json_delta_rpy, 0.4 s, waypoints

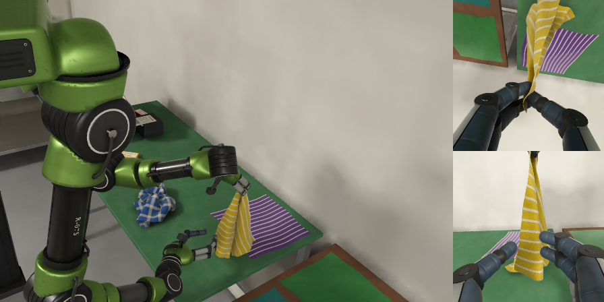R 460 -85 165, 99 15 -1, 15 -99 0, 29, tips 0 -24 146, 12 22 146, -12 23 146. L 575 -89 317, 63 -2 -78, -4 100 -6, 0, tips 0 3 143, 12 -2 146, -12 -1 147. Base. Camera -121 -848 1071, 54 66 -52, 80 -59 9

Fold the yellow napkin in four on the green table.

{"right": {"grip": 0.24, "thumb": {"thumb_x": 0.0, "thumb_y": -0.6, "thumb_z": 0.1}, "index": {"index_x": 0.0, "index_y": 0.6, "index_z": 0.1}, "middle": {"middle_x": 0.0, "middle_y": 0.3, "middle_z": 0.1}}, "left": {"thumb": {"thumb_x": 0.0, "thumb_y": -24.8, "thumb_z": -16.3}, "index": {"index_x": 0.0, "index_y": 20.1, "index_z": -11.9}, "middle": {"middle_x": 0.0, "middle_y": 22.7, "middle_z": -14.3}}, "base": {"forward": 0.0, "left": 0.1, "turn_left": 0.0}}
